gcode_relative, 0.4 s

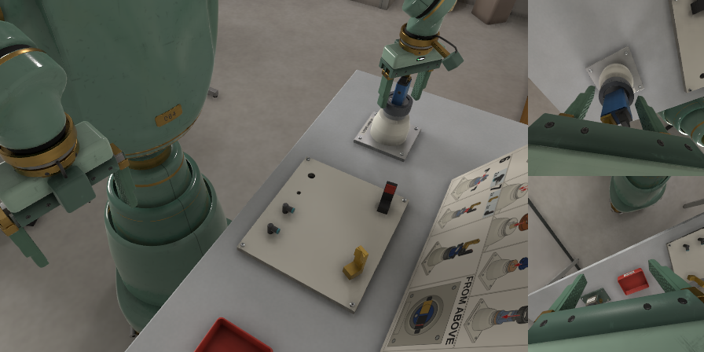R 348 -250 226, 0 0 -100, 0 100 0, 110. L 414 399 102, 0 0 -100, -43 -90 0, 72. Base. Camera 703 -303 635, -47 48 -74, 71 70 0

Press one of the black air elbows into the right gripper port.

T2 G91 G1 X0.3 Y-0.8 Z55.0 A0.0 B-0.1 C0.5 S69.1
